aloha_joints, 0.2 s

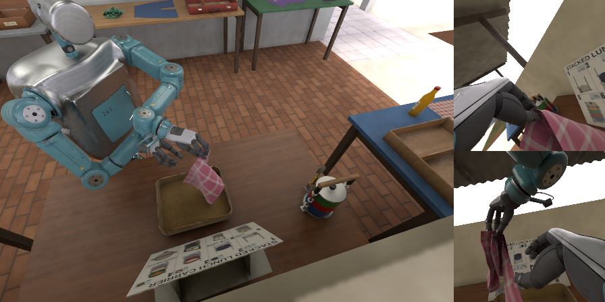R joints 25 8 -60 111 -75 -100 118, 483 -110 1020, 93 -7 -35, 13 -84 52, 44, tips 15 17 124, 21 76 125, 4 77 126. L joints 89 -11 -85 74 9 -91 86, 604 -113 1105, 57 5 -82, -81 -8 -58, 0, tips 15 -38 126, 21 -51 126, 4 -51 125. Torso joints 325. Base. Camera 824 -481 1664, -21 58 -79, 94 35 1
[1.558, -0.186, -1.490, 1.292, 0.164, -1.581, 1.507, 0.00, 0.015, -0.038, 0.126, 0.021, -0.051, 0.126, 0.004, -0.051, 0.125, 0.430, 0.142, -1.050, 1.946, -1.304, -1.742, 2.061, 0.46, 0.015, 0.017, 0.124, 0.021, 0.076, 0.125, 0.004, 0.077, 0.126, 0.325, 0.000, 0.000, 0.000]

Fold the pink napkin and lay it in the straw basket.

[1.576, -0.199, -1.506, 1.269, 0.184, -1.587, 1.525, 0.00, 0.019, -0.069, 0.112, 0.019, -0.030, 0.116, 0.005, -0.042, 0.120, 0.439, 0.098, -1.043, 1.913, -1.321, -1.769, 2.075, 0.46, 0.015, 0.017, 0.124, 0.021, 0.076, 0.125, 0.004, 0.077, 0.126, 0.325, 0.000, 0.000, 0.000]
